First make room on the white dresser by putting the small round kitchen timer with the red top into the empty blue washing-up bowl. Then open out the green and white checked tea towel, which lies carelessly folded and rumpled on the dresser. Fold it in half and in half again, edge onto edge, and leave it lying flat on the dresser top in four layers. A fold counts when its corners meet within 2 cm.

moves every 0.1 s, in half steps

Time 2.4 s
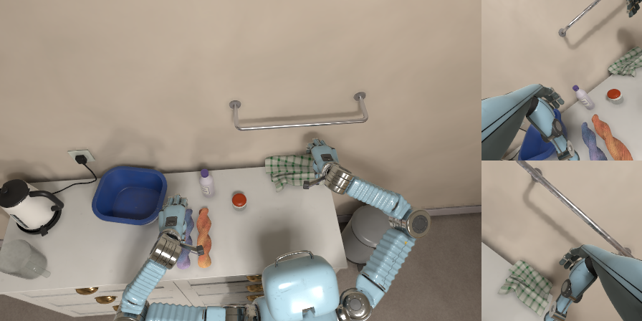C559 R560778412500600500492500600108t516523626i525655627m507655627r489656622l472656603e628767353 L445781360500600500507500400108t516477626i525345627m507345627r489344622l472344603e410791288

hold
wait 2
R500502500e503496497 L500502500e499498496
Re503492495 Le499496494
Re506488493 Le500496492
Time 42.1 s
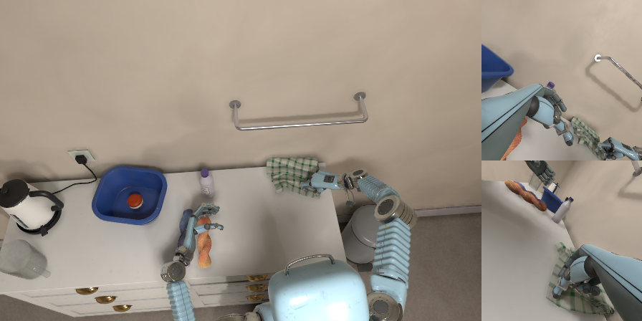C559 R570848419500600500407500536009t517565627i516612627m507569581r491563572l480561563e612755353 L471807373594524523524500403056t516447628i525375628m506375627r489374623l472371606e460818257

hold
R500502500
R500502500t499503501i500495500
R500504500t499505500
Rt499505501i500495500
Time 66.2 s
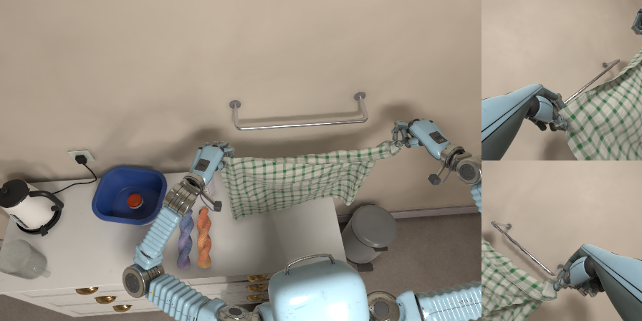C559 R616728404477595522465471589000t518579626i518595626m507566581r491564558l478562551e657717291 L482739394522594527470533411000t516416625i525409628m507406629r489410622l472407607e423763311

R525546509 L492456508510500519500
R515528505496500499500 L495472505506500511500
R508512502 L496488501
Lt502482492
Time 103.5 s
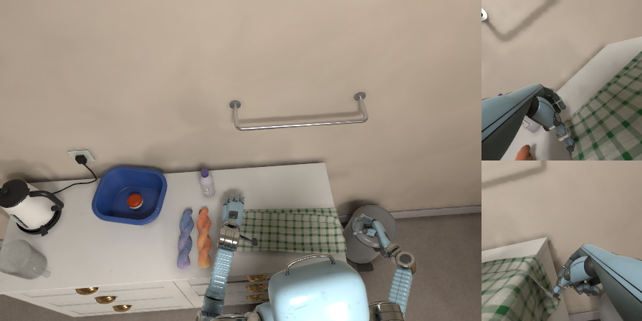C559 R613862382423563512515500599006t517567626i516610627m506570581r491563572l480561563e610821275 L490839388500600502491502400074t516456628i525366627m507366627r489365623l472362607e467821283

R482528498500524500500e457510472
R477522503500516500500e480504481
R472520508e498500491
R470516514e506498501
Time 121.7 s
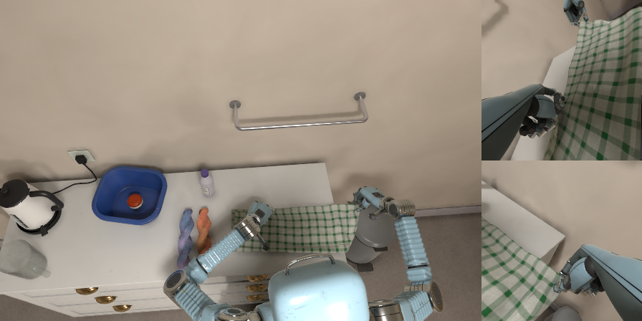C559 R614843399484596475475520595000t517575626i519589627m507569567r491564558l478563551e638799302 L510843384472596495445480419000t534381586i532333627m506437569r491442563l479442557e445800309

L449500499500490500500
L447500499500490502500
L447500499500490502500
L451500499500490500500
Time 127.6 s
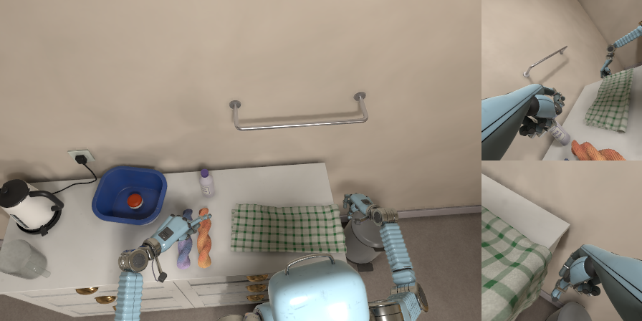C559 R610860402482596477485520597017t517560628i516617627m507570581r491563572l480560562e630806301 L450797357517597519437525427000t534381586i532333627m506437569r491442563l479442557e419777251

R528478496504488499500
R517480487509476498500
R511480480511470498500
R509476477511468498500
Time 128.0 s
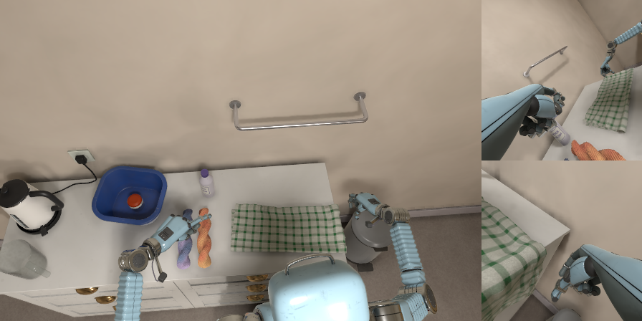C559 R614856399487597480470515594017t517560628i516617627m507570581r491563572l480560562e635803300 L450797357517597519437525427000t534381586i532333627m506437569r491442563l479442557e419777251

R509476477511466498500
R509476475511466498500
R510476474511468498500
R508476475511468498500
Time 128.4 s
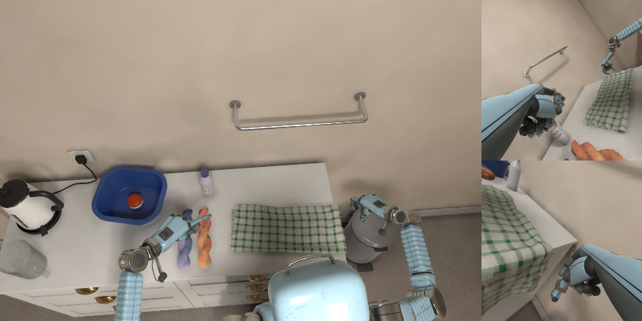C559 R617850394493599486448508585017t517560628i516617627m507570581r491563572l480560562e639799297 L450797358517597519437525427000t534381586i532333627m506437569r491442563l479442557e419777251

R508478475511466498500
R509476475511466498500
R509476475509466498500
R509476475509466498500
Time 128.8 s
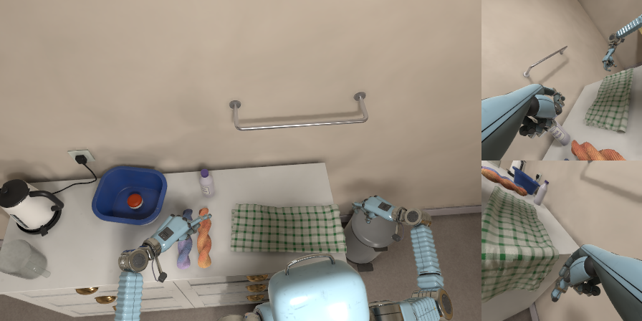C559 R619845389498600493428503569017t517560628i516617627m507570581r491563572l480560562e642796296 L450797357517597519437525427000t534381586i532333627m506437569r491442563l479442557e419777251

R509478477509470498500
R509482479509474498500
R505488485506480499500
R504492491502488498500
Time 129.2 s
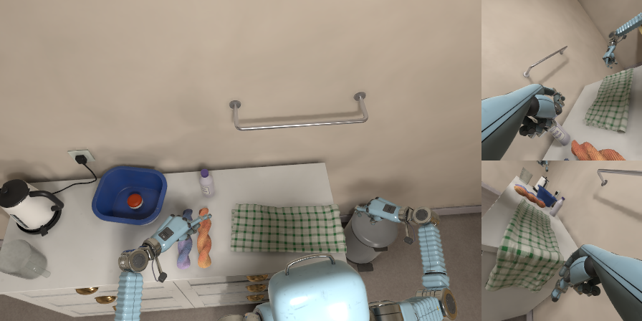C559 R621841385500600500416500554017t517560628i516617627m507570581r491563572l480560562e644794296 L450797357517597519437525427000t534381586i532333627m506437569r491442563l479442557e419777251

R501496496500494500500
R500498500500498500500
R500500500
hold
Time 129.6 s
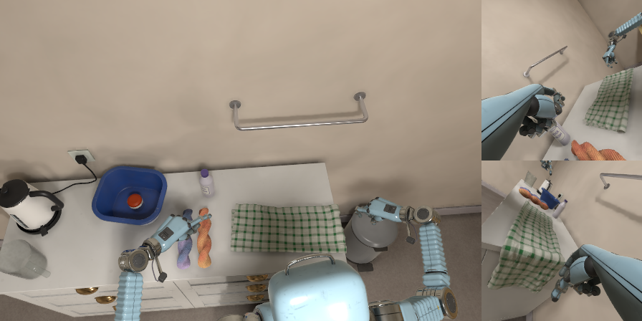C559 R621841385500600500414500551017t517560628i516617627m507570581r491563572l480560562e644794296 L450797357517597519437525427000t534381586i532333627m506437569r491442563l479442557e419777251

R498498500t499504499i500495500
R488492497500502500500
R474484496500504500500t499505499i500495500
R453470492500510500500t499505499
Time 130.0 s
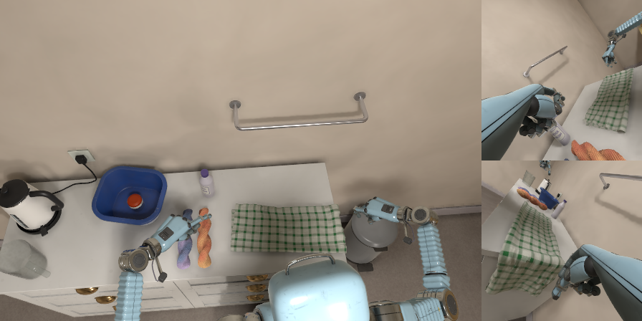C559 R617838384501600500416500554011t517564627i516612627m507570581r491563572l480560562e645794295 L450797358517597519437525427000t534381586i532333627m506437569r491442563l479442557e419777251

R431458489502514500500t499502500i500498500m500499499r499500499
R415452486502516502500t500502500i501497500m501498496r499500497l500500497
R405456485502516502500i500498500m500499500r500500499l501500500
R400466482502518502500t499502500i500498500m501499498r500500497l501500498
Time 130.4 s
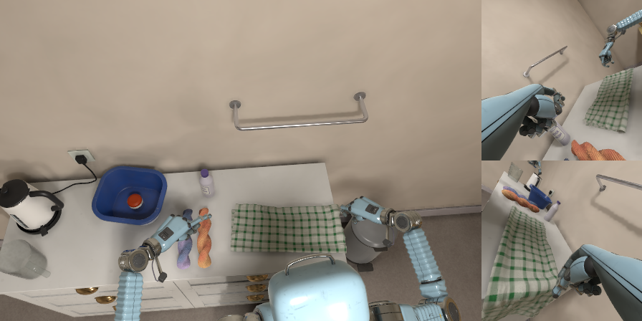C559 R598829381501600501423500564007t517566627i516610627m507569581r491562571l480560561e645795289 L450797357517597519437525427000t534381586i532333627m506437569r491442563l479442557e419777251

R396478479502518502500t499502500m500499496r500500497l501500498
R395490477502518502500i500501500m500500501r500501501l500500502
R393498475500518502500l500500502
R393502475502518502500
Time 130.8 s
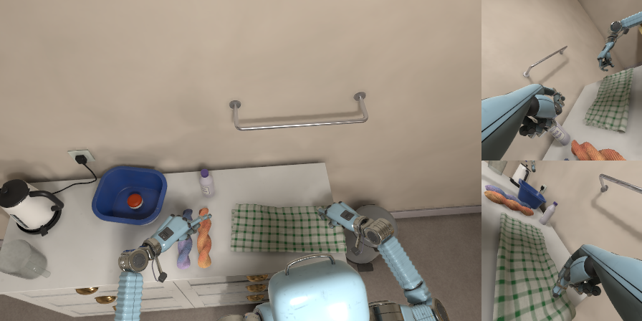C559 R577827377500600501431499573006t517567627i516610627m507569581r491563571l479560562e639802288 L450797357517597519437525427000t534381586i532333627m506437569r491442563l479442557e419777251

R395504475502520502500t499500499l501500501e428562503
R395504475502520502500e415564506
R394504477502518502500e407558506
R396506477502518500500t499501500
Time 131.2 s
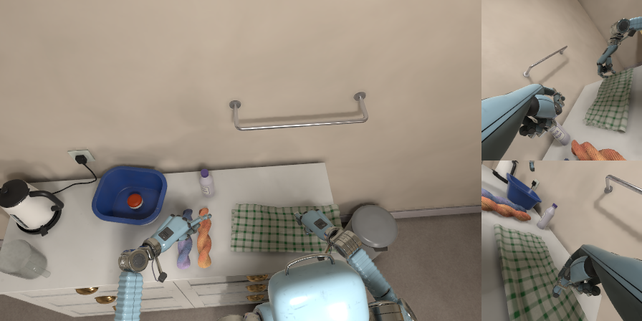C559 R554828371499600502443497582007t517567626i516610627m507570581r491563572l480560562e621815289 L450797357517597519437525427000t534381586i532333627m506437569r491442563l479442557e419777251

R397506475502518500500
R395504475502518500500
R395504475502518500500
R395504475500518500500t500500499e415512516
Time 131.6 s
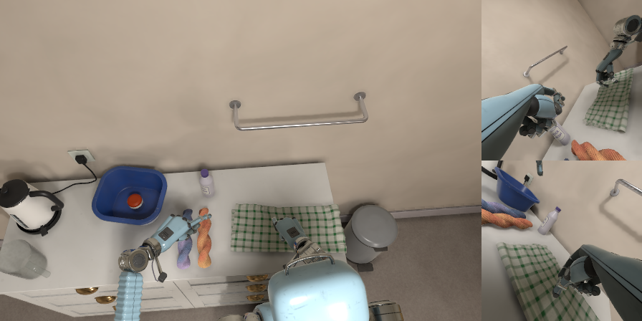C559 R527829365499600503457496590007t517567627i516610627m507570581r491563572l480560562e598823288 L450797357517597519437525427000t534381586i532333627m506437569r491442563l479442557e419777251

R394504477502520500500e437500544
R396504477502520500500e442492557 L502500500
R399506476502518502500t500499500e434488557
R407512478502516502500e428490531
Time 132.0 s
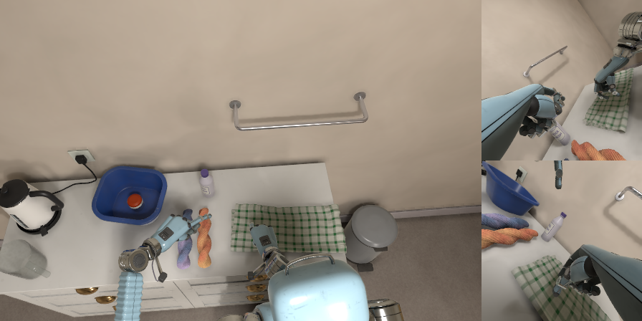C559 R505831360499600505471495595006t518567626i516610627m507570581r491563572l480560562e583822299 L450797358517597519437525427000t534381586i532333627m506437569r491442563l479442557e419777251

R416522480500514502500e431490518
R434532483500508502500e457488519
R453542490e482488527
R466550495e494490525
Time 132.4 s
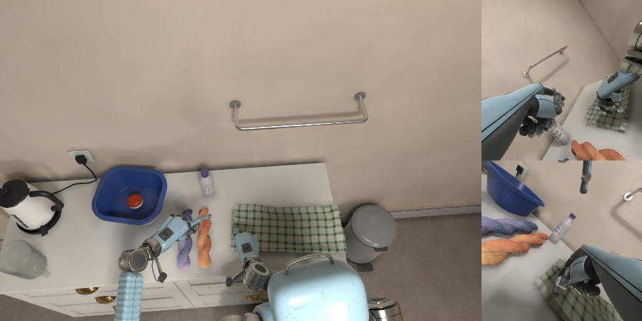C559 R491839357499600505476495597007t518567626i516610627m507570581r491563572l480560562e572819304 L450797357517597519437525427000t534381586i532333627m506437569r491442563l479442557e419777251

R472552496e497490524
R478544497e497490524
R484530497e497494514
R494516499
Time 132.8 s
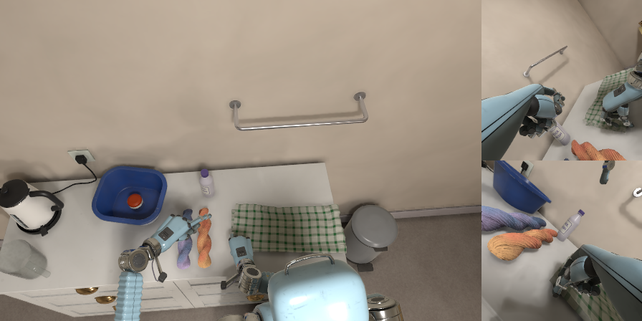C559 R487847356499600505476495597007t518567626i516610627m507570581r491563572l480560562e571818308 L450797358517597519437525427000t534381586i532333627m506437569r491442563l479442557e419777251

hold
hold
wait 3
R500500500
R500502500t499500500
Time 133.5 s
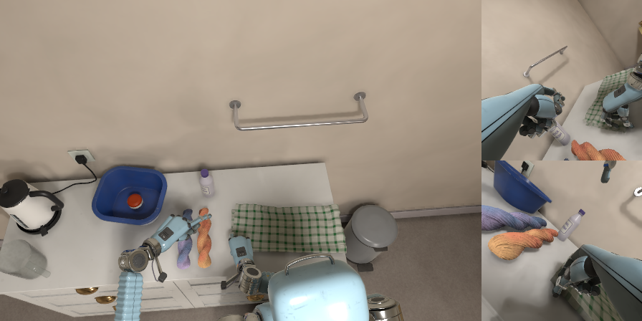C559 R487848357499600505476495597007t518567626i516610627m507570581r491563572l480560562e572818308 L450797357517597519437525427000t534381586i532333627m506437569r491442563l479442557e419777251

R500502498
R500502498
R500502500
R500502500t499503501i500495500
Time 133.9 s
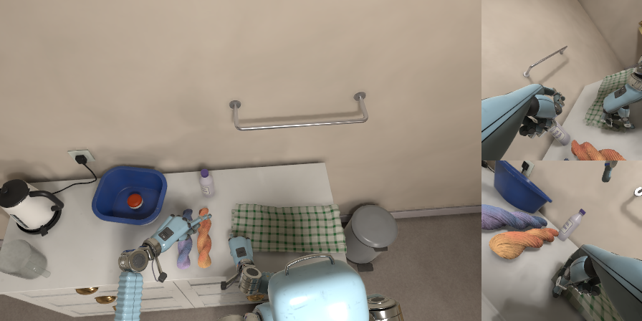C559 R486848356499600505476495597007t517566627i516610627m507570581r491563572l480560562e572818308 L450797357517597519437525427000t534381586i532333627m506437569r491442563l479442557e419777251

R502502500t499505500
Rt499506499
Rt499505499i500495500
hold
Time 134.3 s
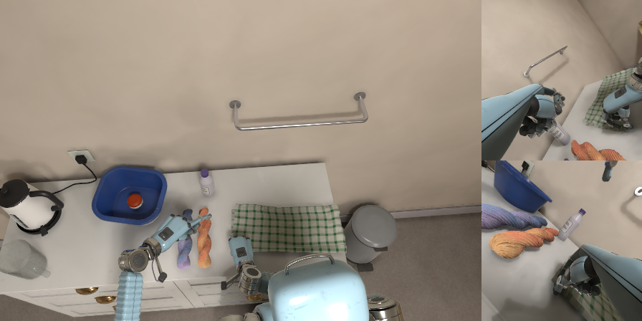C559 R487848356499600505476495597000t517572626i516606627m507569581r491563572l480560562e572818308 L450797357517597519437525427000t534381586i532333627m506437569r491442563l479442557e419777251

Ri500495500
Ri501495500
hold
Rt498498501i500495500
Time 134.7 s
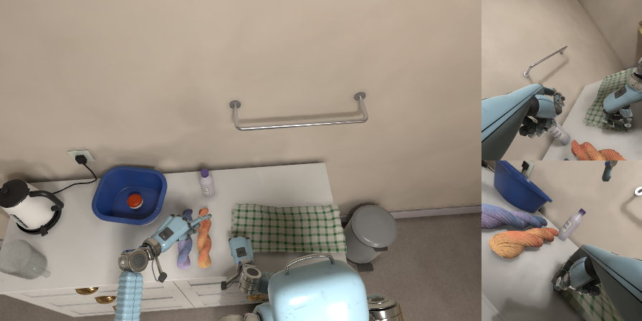C559 R487848356499600505476495597000t518576626i517602627m506568582r491563572l480560562e572818308 L450797357517597519437525427000t534381586i532333627m506437569r491442563l479442557e419777251

R500500500t498493502i500495500
R500502500i500495500
hold
Ri500495500
Ri500495500
R500506498i501495500
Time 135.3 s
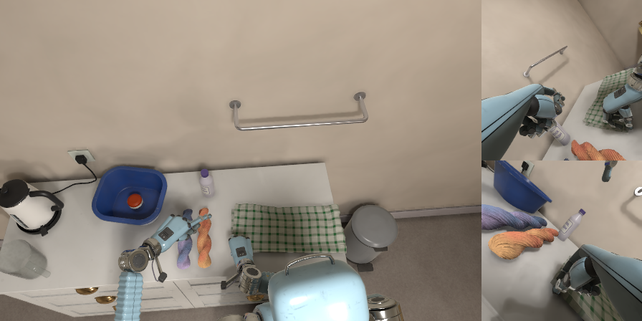C559 R486848357498600505476495597000t518572628i517598628m507568582r491563572l480560562e572818308 L450797357517597519437525427000t534381586i532333627m506437569r491442563l479442557e419777251

Rt499502499i501496499m500500499r499500499
Rt500509495i502489496m500500496r499500496l500500497
R502504498t500515492i503483493m501499496l501500496
Rt500517492i503481493m501499496r500500496
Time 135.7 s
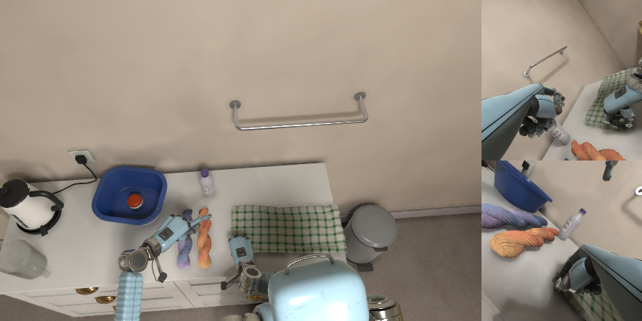C559 R487849356499600505476495597000t518576625i519592625m507568580r490563569l479561560e572818308 L450797357517597519437525427000t534381586i532333627m506437569r491442563l479442557e419777251

R500502500m501499496r500500496l501500496
R500502500t499514494m500499496r500500496
R500504500t499515494m500499496r500500496l501500497
Rm500499496r500500496l500500497
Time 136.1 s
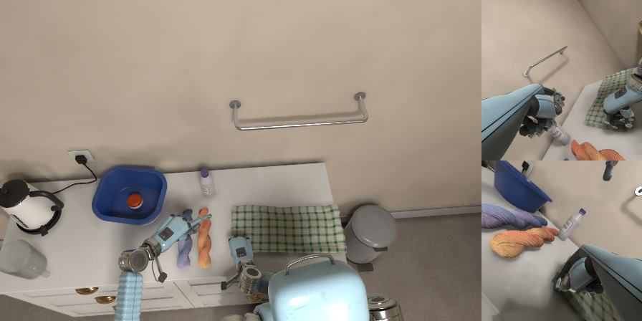C559 R487849356499600505476495597000t518576626i519591625m507568576r491562565l479561556e572818308 L450797357517597519437525427000t534381586i532333627m506437569r491442563l479442557e419777251

Rm500499496l500500497
Rm500499496r499500496l500500497
Rm500499496l500501497
Rm500499496r499501497
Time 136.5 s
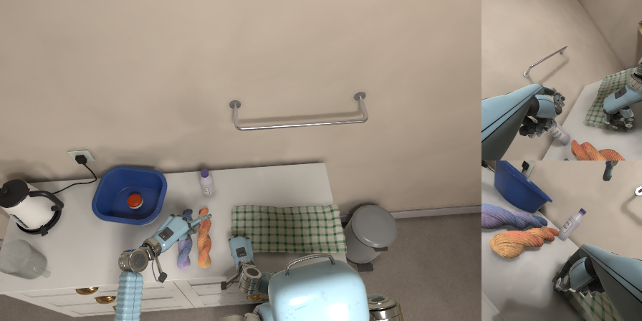C559 R487849356499600505476495597000t518576626i519592625m507568572r490562560l478562552e572818308 L450797357517597519437525427000t534381586i532333627m506437569r491442563l479442557e419777251

R500504500m500500496
Rm500500496r500502498
Rm500500496
Rm500500496r500502499
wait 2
R502498502495502497500t500513495i502486496m501499500r499500501e494494509
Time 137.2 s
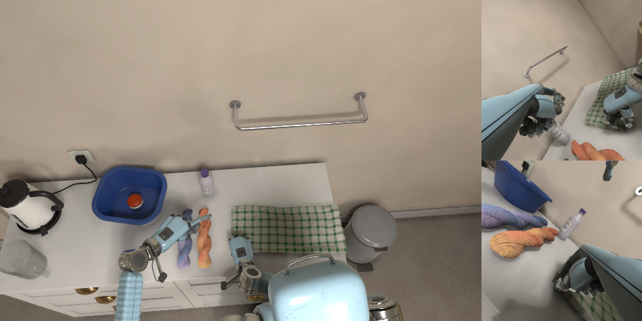C559 R486849356499600505476495597000t518576626i519592625m507569567r491564558l478562551e572818308 L450797357517597519437525427000t534381586i532333627m506437569r491442563l479442557e419777251

R500494502491502496500t499506499i499500500m501498505r500500502l501499505e490490518
R498492502492500498500t498492502i497516502m500497508r500499507l502499510
Rt497484501i496522501m500500507r500499512l501499506
Rt499490500i497521500
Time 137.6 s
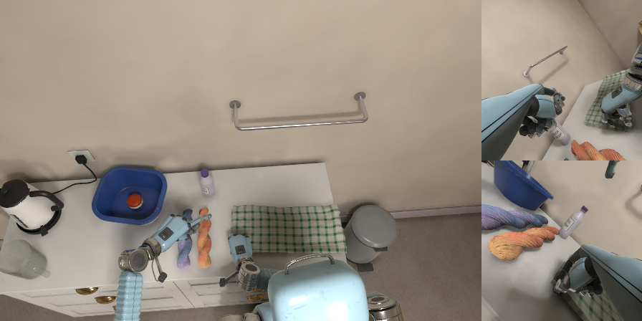C559 R486848357500600500476500597000t517570627i518605628m507567574r491563565l479561559e570816310 L450797357517597519437525427000t534381586i532333627m506437569r491442563l479442557e419777251

Rt499495500i498509500m500501503r500500506l501500502
Ri499502500m500501506
Rt500499500
R502500498t500501499l501500502
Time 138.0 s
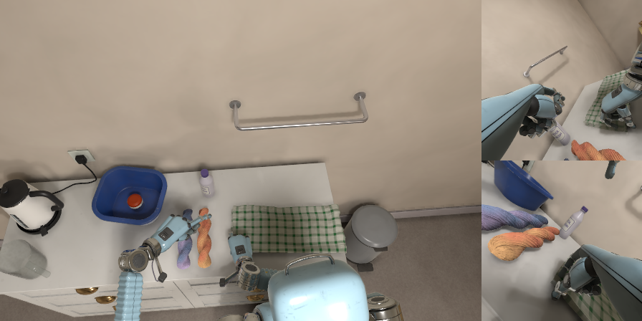C559 R486848357500600500476500597015t516561629i516614627m507571579r491563571l479561561e570816310 L450797357517597519437525427000t534381586i532333627m506437569r491442563l479442557e419777251

Rt500503498
hold
Rt499502499
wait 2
R500498492e501498506
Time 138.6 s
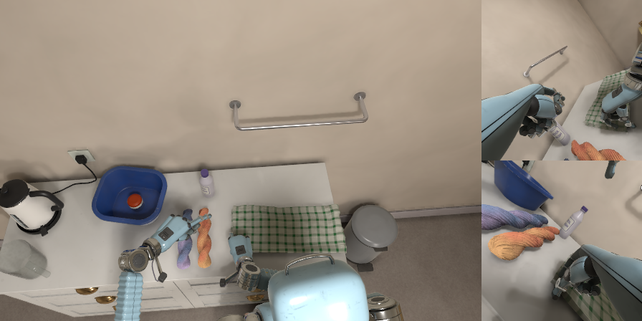C559 R487848356500600500476500597013t517563627i516614627m507571581r491563572l479561562e570816310 L450797357517597519437525427000t534381586i532333627m506437569r491442563l479442557e419777251

R501498486e502496509
R503500486e504496509
R503504488e504496509
R501504494e503498507
